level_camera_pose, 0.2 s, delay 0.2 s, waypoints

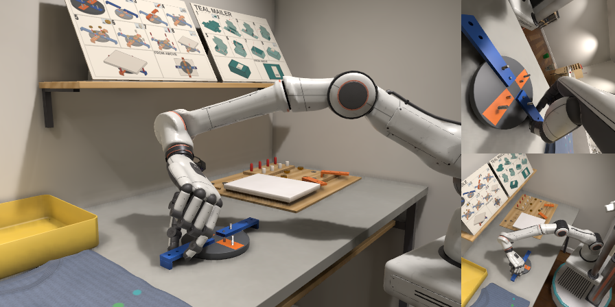R -102 330 737, -31 87 -39, 75 -2 -66, 11, tips 21 45 176, 22 90 178, 10 64 89, -15 61 80, -31 59 73. Base. Camera 358, 0 18 98, 100 0 0
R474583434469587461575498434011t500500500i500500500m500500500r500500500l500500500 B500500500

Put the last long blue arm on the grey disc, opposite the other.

R474583434469587462575498434012t500499500i500501500l499500500
